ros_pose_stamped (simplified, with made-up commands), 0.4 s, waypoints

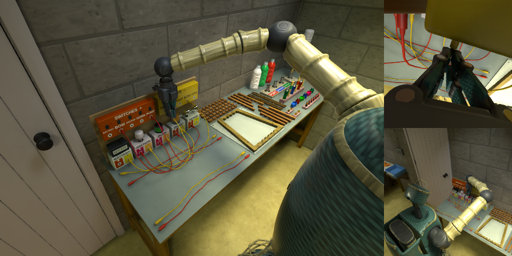R 799 71 214, -9 -1 -100, 10 -99 1, 5. Camera 100 458 762, 63 -46 -63, -59 -81 1
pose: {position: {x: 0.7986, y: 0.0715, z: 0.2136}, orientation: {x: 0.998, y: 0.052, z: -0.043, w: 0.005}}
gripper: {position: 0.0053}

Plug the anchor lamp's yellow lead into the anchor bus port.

pose: {position: {x: 0.8167, y: 0.0724, z: 0.2140}, orientation: {x: 0.998, y: 0.052, z: -0.041, w: 0.004}}
gripper: {position: 0.0001}
